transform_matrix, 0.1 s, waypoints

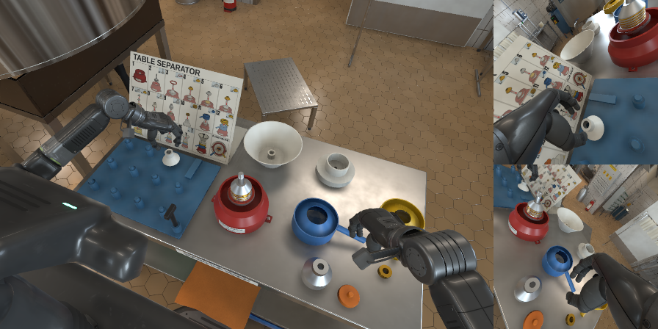R 398 -328 194, 1 0 -100, 86 50 1, 26, tips 15 26 124, 24 67 125, 7 67 125, -10 41 66, -21 40 59. L 544 294 94, 0 0 -100, -72 70 0, 44, tips 15 -17 125, 24 -77 125, 6 -76 125, -10 -40 66, -21 -39 59. Base. Camera 62 -188 810, 56 23 -79, 39 -92 1
right matrix: -0.505 0.863 0.007 0.398 0.863 0.505 -0.001 -0.328 -0.004 0.006 -1.000 0.194; gripper: 0.026; thumb: 0.015 0.026 0.124; index: 0.024 0.067 0.125; middle: 0.007 0.067 0.125; ring: -0.010 0.041 0.066; little: -0.021 0.040 0.059
left matrix: -0.699 -0.715 -0.001 0.544 -0.715 0.699 0.001 0.294 -0.001 0.001 -1.000 0.094; gripper: 0.044; thumb: 0.015 -0.017 0.125; index: 0.024 -0.077 0.125; middle: 0.006 -0.076 0.125; ring: -0.010 -0.040 0.066; little: -0.021 -0.039 0.059
base: 0.000 0.000 0.000

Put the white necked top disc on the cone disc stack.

right matrix: -0.505 0.863 0.007 0.398 0.863 0.505 0.000 -0.329 -0.004 0.006 -1.000 0.194; thumb: 0.014 0.027 0.124; index: 0.025 0.068 0.125; ring: -0.010 0.041 0.065
left matrix: -0.698 -0.716 0.001 0.544 -0.716 0.698 -0.005 0.294 0.003 -0.004 -1.000 0.089; gripper: 0.043; index: 0.024 -0.077 0.126; middle: 0.006 -0.077 0.125; ring: -0.009 -0.040 0.066; little: -0.020 -0.039 0.059
base: 0.000 0.001 0.000
